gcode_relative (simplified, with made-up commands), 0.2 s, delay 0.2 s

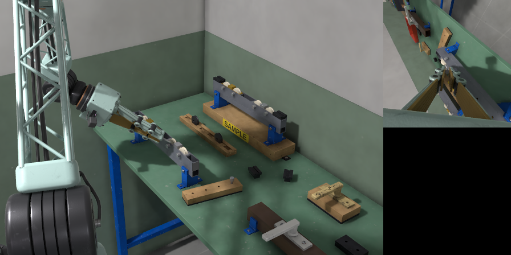R 642 418 155, 59 -61 -53, 5 68 -73, 12. Base. Camera -284 -630 991, 62 60 -50, 69 -72 0

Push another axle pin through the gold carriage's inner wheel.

G91 G1 X-0.7 Y19.8 Z-10.1 A-4.1 B-4.6 C5.7 S0.0
